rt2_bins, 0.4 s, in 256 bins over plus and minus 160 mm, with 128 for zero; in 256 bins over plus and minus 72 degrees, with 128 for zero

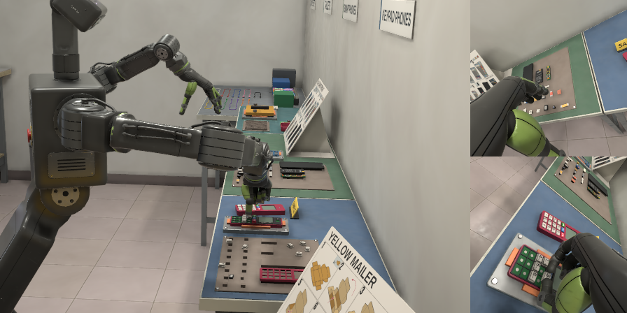R 487 -72 925, 0 0 -100, 41 91 -1, 3, tips 18 33 107, 19 58 108, 6 45 65, -10 42 57, -21 41 52. L 448 306 1144, 0 0 -100, -100 0 0, 96, tips 15 12 123, 21 -106 124, 4 -106 125, -13 -107 122, -28 -104 102. Base. Camera -83 -1639 1505, 31 92 -24, 95 -31 3

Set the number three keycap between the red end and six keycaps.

0 128 130 119 128 128 129 254 128 128 128 128 128 128 128 128 128 128 128 128 128 128 128 128 128 128 128 128 128 0 128 128 128 128 128 128 128 128 128 128 128 128 128 128 128 128 128 128
